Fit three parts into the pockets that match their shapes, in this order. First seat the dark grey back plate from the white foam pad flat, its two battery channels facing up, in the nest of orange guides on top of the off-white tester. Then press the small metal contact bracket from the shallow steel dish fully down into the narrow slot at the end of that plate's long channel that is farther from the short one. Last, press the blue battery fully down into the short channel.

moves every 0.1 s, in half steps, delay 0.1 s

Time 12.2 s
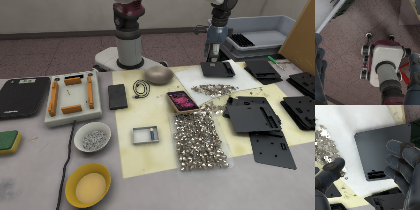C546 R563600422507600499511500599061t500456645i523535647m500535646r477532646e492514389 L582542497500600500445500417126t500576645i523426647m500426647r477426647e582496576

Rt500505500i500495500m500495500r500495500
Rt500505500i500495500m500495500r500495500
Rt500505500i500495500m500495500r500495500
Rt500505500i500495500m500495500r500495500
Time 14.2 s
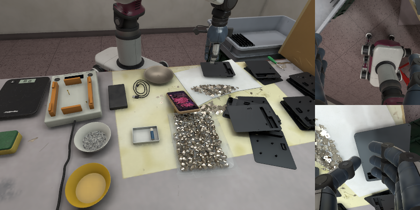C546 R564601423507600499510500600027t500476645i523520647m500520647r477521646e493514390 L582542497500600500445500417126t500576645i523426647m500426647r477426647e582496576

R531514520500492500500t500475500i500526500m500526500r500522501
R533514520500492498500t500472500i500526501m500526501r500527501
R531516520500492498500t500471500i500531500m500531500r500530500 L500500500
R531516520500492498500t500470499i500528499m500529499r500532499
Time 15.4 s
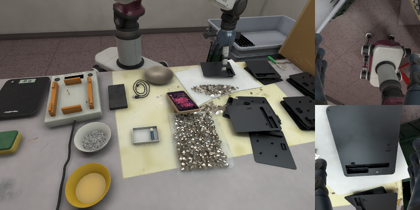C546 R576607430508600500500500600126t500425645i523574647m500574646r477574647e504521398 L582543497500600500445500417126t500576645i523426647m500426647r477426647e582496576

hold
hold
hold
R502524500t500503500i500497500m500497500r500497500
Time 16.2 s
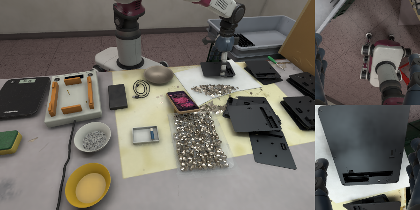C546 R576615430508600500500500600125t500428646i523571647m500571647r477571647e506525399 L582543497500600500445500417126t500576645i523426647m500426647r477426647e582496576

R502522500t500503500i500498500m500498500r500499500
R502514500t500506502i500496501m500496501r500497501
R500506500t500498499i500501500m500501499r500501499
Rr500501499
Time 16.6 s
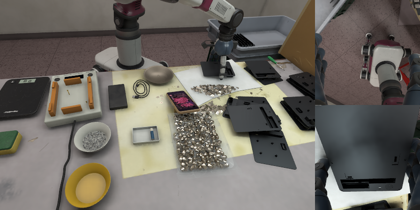C546 R577618430508600500500500600120t500431647i523569647m500569647r477569648e507527399 L582543497500600500445500417126t500576645i523426647m500426647r477426647e582496576

Rt500496498
hold
Rm500501500
hold
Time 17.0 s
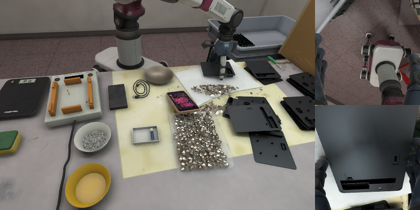C546 R577618430508600500500500600126t500427645i523571647m500571646r477571647e507527399 L582543497500600500445500417126t500576645i523426647m500426647r477426647e582496576

Rt500503500i500498500m500497500r500498500
Rt500506500i500496500m500494500r500495500
Rr500495500
Rt500504500i500496500m500495500r500495500
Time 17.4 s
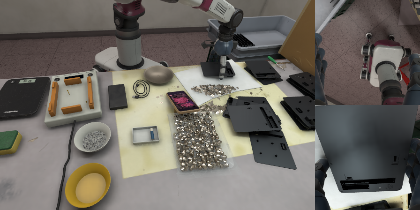C546 R577618430508600500500500600118t500431645i523567647m500567646r477567647e507527399 L582543497500600500445500417126t500576645i523426647m500426647r477426647e582496576

Rt500498500i500496499m500500501r500501500
Rt500500501i500501500m500499501r500499500
Rt500504502m500497501r500498501
Rt500504501i500501500
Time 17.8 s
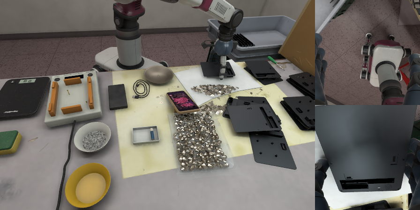C546 R577618430508600500500500600118t500430645i523567647m500566647r477566647e507527399 L582542497500600500445500417126t500576645i523426647m500426647r477426647e582496576

Rt500504501i500498500
hold
hold
hold
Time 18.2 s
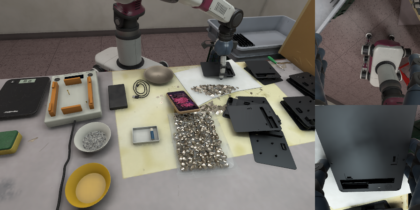C546 R577618430508600500500500600116t500431645i523566647m500565647r477565647e507527399 L582543497500600500445500417126t500576645i523426647m500426647r477426647e582496576

hold
hold
hold
hold
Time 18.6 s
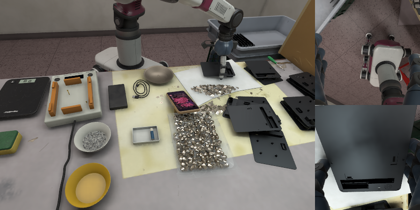C546 R577618430508600500500500600116t500431645i523565647m500565647r477565647e507527399 L582543497500600500445500417126t500576645i523426647m500426647r477426647e582496576

hold
hold
hold
Rm500497500
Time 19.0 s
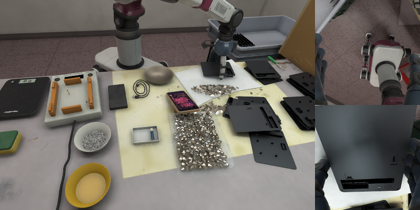C546 R577618430508600500500500600115t500432645i523565647m500565647r477565647e507527399 L582543497500600500445500417126t500576645i523426647m500426647r477426647e582496576

hold
hold
Rr500498500
hold
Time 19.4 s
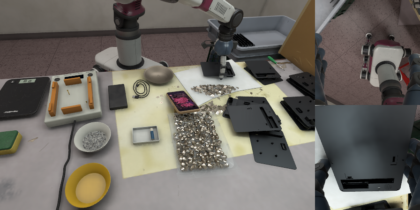C546 R577618430508600500500500600114t500432645i523565647m500564646r477564647e507527399 L582543497500600500445500417126t500576645i523426647m500426647r477426647e582496576

hold
hold
hold
hold
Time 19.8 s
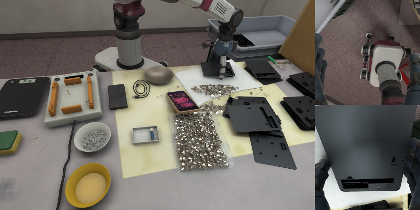C546 R577618430508600500500500600114t500432645i523565647m500563647r477564647e507527399 L582543497500600500445500417126t500576645i523426647m500426647r477426647e582496576

hold
hold
hold
hold
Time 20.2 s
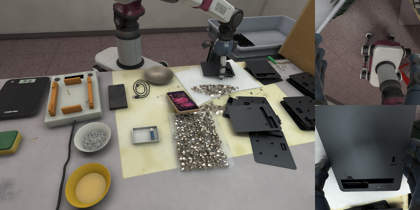C546 R577618430508600500500500600114t500432645i523565647m500563647r477564647e507527399 L582543497500600500445500417126t500576645i523426647m500426647r477426647e582496576

hold
hold
hold
hold
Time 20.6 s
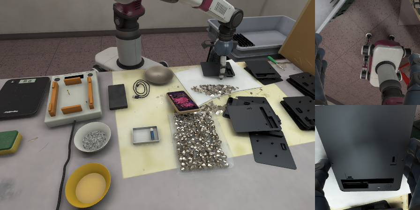C546 R577618430508600500500500600114t500432645i523565647m500563647r477564647e507527399 L582543497500600500445500417126t500576645i523426647m500426647r477426647e582496576

Rt500503500i500499500m500497501
hold
hold
Rr500498500
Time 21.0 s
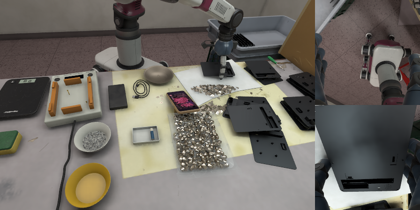C546 R577618430508600500500500600113t500433645i523565647m500563647r477564647e507527399 L582543497500600500445500417126t500576645i523426647m500426647r477426647e582496576

hold
hold
hold
hold
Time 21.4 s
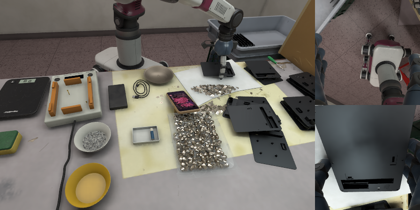C546 R577618430508600500500500600112t500433645i523564647m500563647r477563647e507527399 L582543497500600500445500417126t500576645i523426647m500426647r477426647e582496576

hold
hold
hold
hold
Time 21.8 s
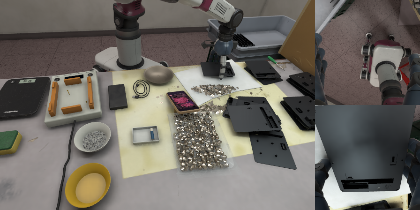C546 R577618430508600500500500600112t500433645i523564647m500563647r477563647e507527399 L582543497500600500445500417126t500576645i523426647m500426647r477426647e582496576

hold
hold
hold
hold
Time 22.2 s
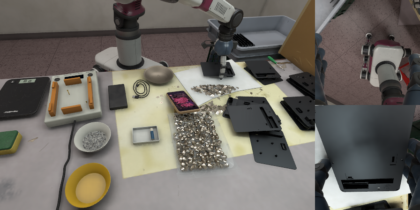C546 R577618430508600500500500600112t500433645i523564647m500563647r477563647e507527399 L582543497500600500445500417126t500576645i523426647m500426647r477426647e582496576

hold
hold
hold
R500500498502500500500t500504500i500498500m500497500r500498500
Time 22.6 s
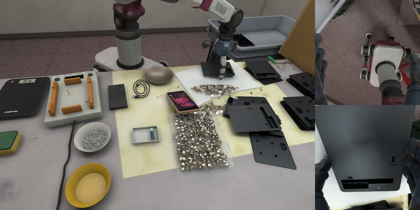C546 R577618430508600500500500600112t500433645i523564647m500562647r477563647e507527399 L582543497500600500445500417126t500576645i523426647m500426647r477426647e582496576

hold
R500502500502500498500t500504501
Rm500496500r500497500
Rm500496501
